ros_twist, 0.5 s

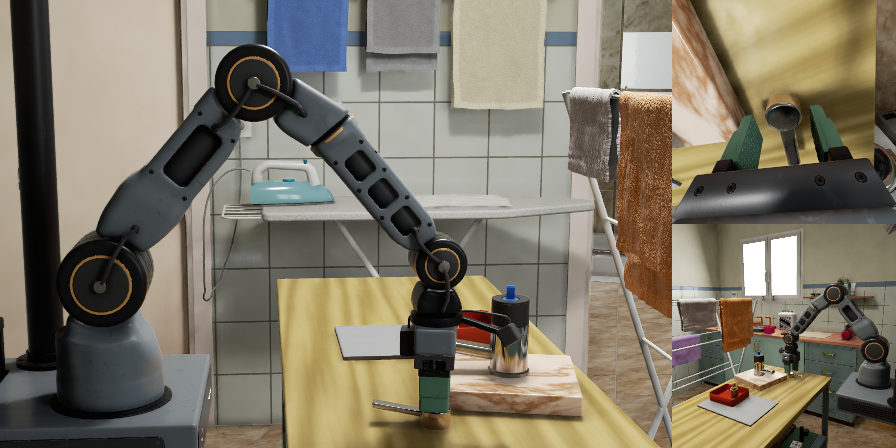R 495 13 43, 0 0 -100, -21 -98 0, 56. Base. Camera 272 -1264 493, 7 98 -16, 100 -7 0

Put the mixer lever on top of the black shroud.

twist: {linear: {x: 0.001, y: 0.000, z: -0.048}, angular: {x: 0.00, y: 0.00, z: 0.00}}
gripper: {position: 0.054}
cmd_vel: {linear: {x: 0.000, y: 0.000}, angular: {z: 0.000}}
